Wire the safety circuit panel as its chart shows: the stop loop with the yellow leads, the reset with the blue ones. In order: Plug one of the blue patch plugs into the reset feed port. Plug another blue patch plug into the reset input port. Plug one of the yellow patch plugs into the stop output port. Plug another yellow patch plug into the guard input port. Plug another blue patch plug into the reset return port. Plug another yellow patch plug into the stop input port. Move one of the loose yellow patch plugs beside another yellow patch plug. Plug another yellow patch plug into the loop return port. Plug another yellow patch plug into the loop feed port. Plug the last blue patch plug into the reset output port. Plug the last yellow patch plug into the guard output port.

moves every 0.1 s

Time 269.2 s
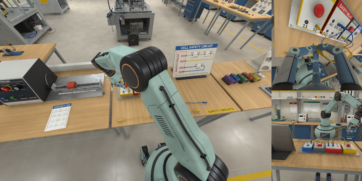C554 R476636360546589501589454503007t500490642i512503643m488504643e502546301

R485522515500505481500
R486532514500504483500
R489538512500503487500
R493536508500502491500
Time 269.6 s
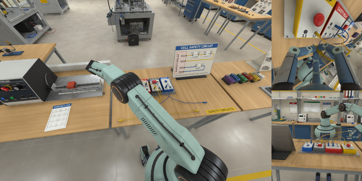C554 R470647365566575498575434498007t500490642i512504644m488504643e489577308

R496529505500501494500
R497519503500500496500
Ri491499496
R500503500
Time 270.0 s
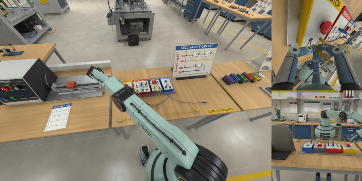C554 R469656367570571497571430497007t500490642i512504644m488504643e486597308

hold
hold
hold
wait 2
Rt500500501
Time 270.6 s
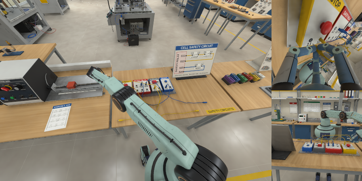C554 R469656367570571497571430497007t500490642i512504644m488504643e486597308

hold
hold
hold
R499503503
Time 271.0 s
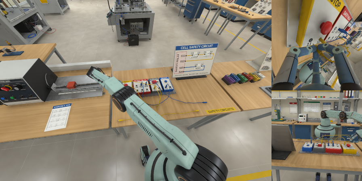C554 R469656367570571497571430497007t500490643i512504644m488504643e486597308

R499505504500500501500m508500497e499538499
R500505503t500501499e502527498
hold
R500500500
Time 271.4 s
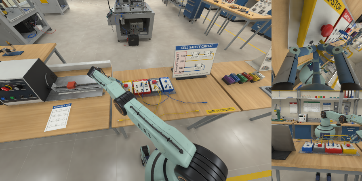C554 R469657368570572497572430497007t500491642i512504644m488504644e486607308

Ri491498496m508499496
hold
hold
R499499501500497500500e499471501
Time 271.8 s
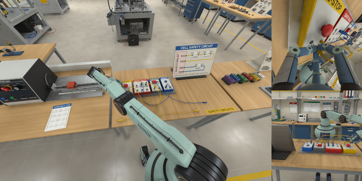C554 R469658368570572497572430497007t500491642i512504644m488504643e486607308

R500498499500494500500e500443501
R502496496500493500500
R502496497500492501500
R501498498500493501500
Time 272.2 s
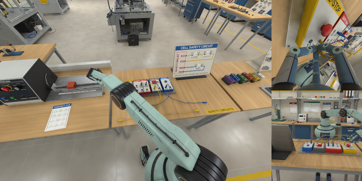C554 R469657367570571504571430505007t500491642i512504644m488504643e486587308

R500498498500494500500
R500499499500496500500
hold
hold
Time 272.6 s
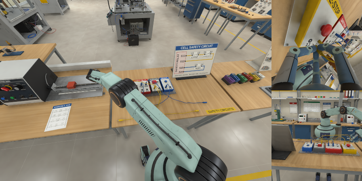C554 R469656367569572509571430509007t500491642i512504644m488504643e486581307

hold
R498503501
R496506502
R497507502500500499500
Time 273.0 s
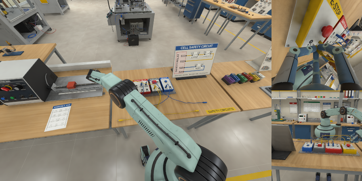C554 R468657367569572508571430509007t500491642i512504644m488504643e486584307

R498506501t500499500
R501505500
R503503499
R503502498i492498496m508498496
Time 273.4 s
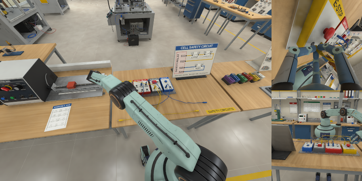C554 R469659368570571509571430509008t500490642i512504644m488504643e486586307

R503502498
R502502499
R500502500
R499502500t500501500
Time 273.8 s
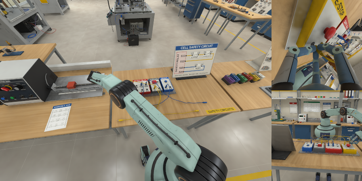C554 R469660367570571509571430509008t500490642i512503644m488504643e486585307

R500502500
hold
hold
hold
Rt500504498i487496493m513496493
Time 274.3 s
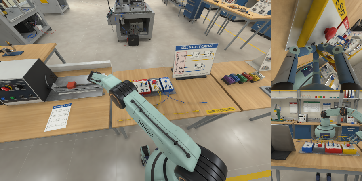C554 R469661367570571509571430509007t500490642i512504644m488504643e486585307

R499501500t500505498i486495492m514495493
R499504500
R498506500m514496492
R498508500i485495491
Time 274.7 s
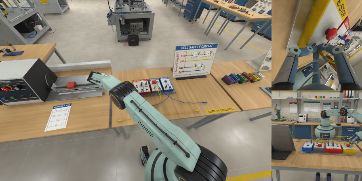C554 R469662367570571509571430508005t500493641i511503643m489504643e485587307

R499509500t500502499i485495492m514495492
Rt500501499i487496493m513495493
R499504500
hold
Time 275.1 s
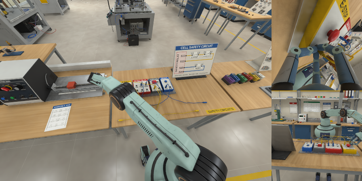C554 R468663367570571509570430508003t500494641i511503643m489504643e485589307

hold
hold
hold
R500500500500500500500
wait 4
Rt500501500i488497494m511496494
Rt500496502i493499497m507499497
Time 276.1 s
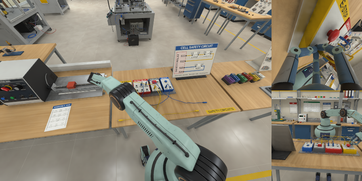C554 R469663367570571509570429508003t500494641i511503643m489503643e485588307

Rt500495502i495501498m504500498
R499500500t500491504i501504501m499503501
Rt500490504i505506503m495506503
R500499501t500490504i508507503m492506503
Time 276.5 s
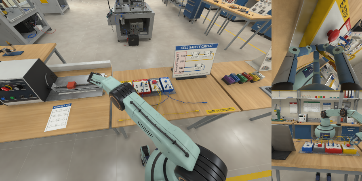C554 R468663367570571509570429508010t500488643i512506644m488506644e485588307

R500499501499500505500t500488504i508506503m492506503
R501499501499500511500t500487504i505503501
R502498500499503515500t500486505m498501501
R503497501498507516500t500486505
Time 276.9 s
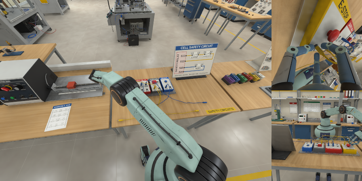C554 R468662367560580507579440508025t500483645i519511646m481511647e489578308

R504497502498509517500t500487504
R504498502499509518500t500488503
R505497501500509518500t500489503
R505497501501510518500i499500500
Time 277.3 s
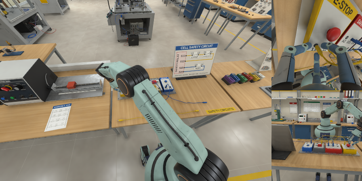C554 R470661367539592499592461497032t500473647i520511646m481511647e497564310

R504496502501510517500t500496502
R504496501501509517500t500500501
R505496501502508516500t500507498
R504496501503508515500t500508497
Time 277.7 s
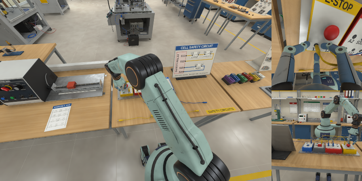C554 R471660368515599498598485484033t500471649i519511646m481511647e507553310

R503497501502507513500t500507497
R503498500502505510500t500504499
R502499500501503505500
hold
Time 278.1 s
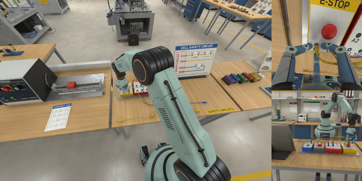C554 R471659368500600500597500476028t500478646i519511646m481511647e512547309

hold
hold
R499502499
R499503499t500505500i496498500m505497499
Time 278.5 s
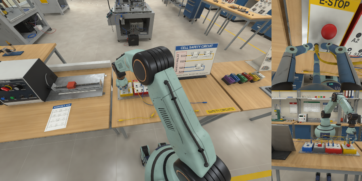C554 R471659368500600500597500476028t500478647i519511646m481511647e512547309

R499502499
Rt500505500i496498500m505497500
Rt500505500i496497500m504498500
Rt500505500i496497500m504498500
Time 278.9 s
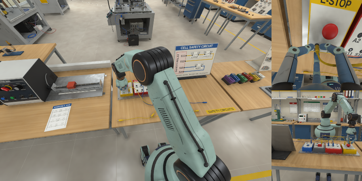C554 R471660368500600500597500476017t500484647i515509647m486508647e512547309

Rt500505500i496497500m505498500
Rt500505500i496498500m505498500
Rt500505500i499500500m500500499
Rt500506497i492496496m508496496
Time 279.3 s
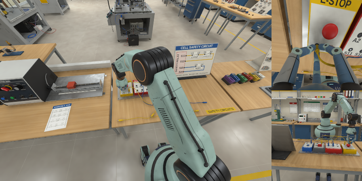C554 R471660368500600500597500476010t500489647i512507647m488507648e512547309

Rt500515491i480488487m520488487
Rt500522486i471483479m529483479
Rt500518490i476486484m524486484
hold
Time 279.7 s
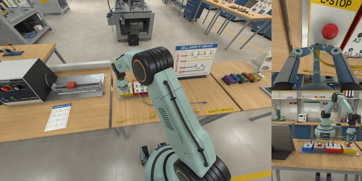C554 R471660368500600500597500476007t500491646i511506647m489506647e512547309

Rt500517490
R500500500
R500502500
R500505500
R500507500t500518489i475486483m525486483
R500509500t500521487i473485479m528485479
R500510500t500523485i470483476m530483476
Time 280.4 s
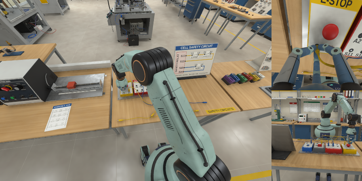C554 R471661368500600500597500476006t500491646i510506646m489506646e511548310

R500512500t500524484i469483475m531482475
R501513500
R501511500
R501512500
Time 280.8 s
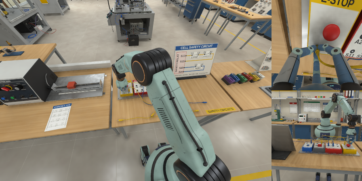C554 R471662368500600500597500476006t500491646i510506646m489505646e511549310

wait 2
R501508500t500521487i473484479m529485479
R501504500t500509494i484491490m517491490
R501502500t500494499i501501498m500501498
R501499500t500492501i505503501m496504501
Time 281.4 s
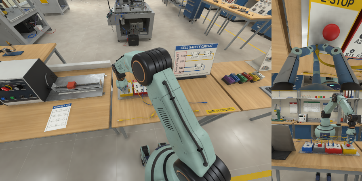C554 R471662368500600500597500476008t500489646i511505646m488505646e511548310

R500493500t500486501i510507501m491507500
R500486500i510507501m491508501
R500480500t500494500i506504500m494504500
R501475499500499501500t500499500i502501500m498501500
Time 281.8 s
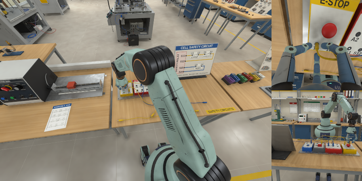C554 R471656367500600500597500476031t500476647i520512646m480512646e512546308

R506467496501497503500t500501500i499500500
R512462492501495504500i499499500m501499500
R520462486501491507500
R526468481501487509500t500498500i501501500m499501500
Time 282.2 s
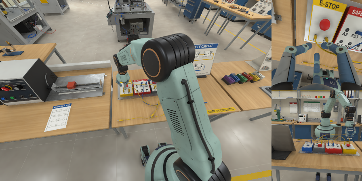C554 R476641364493600501598507484030t500477646i520511646m480511646e520533301

R530478479501485511500
R530488479500485511500t500497500i503502500m497502500
R531495479499485511500t500498500
R531500479498485511500t500497500i504502500m496502500
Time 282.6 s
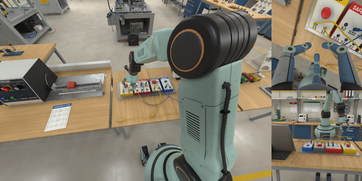C554 R488635355477597499597524506035t500474647i522513646m478513646e533522292

R531501479498485511500
R531501479497484511500t500496500i504502500m496502500
R530501479497484511500
R530502479496484511500t500496500i503502500m497502500
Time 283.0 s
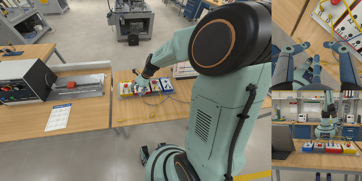C554 R501635346461592489588540526044t500470647i526515646m474515646e541519290

R531501479495484511500
R530502479495485510500t500497500i503502500m497502500
R530506479494485510500
R530511479493484510500t500497500i503501500m497501500
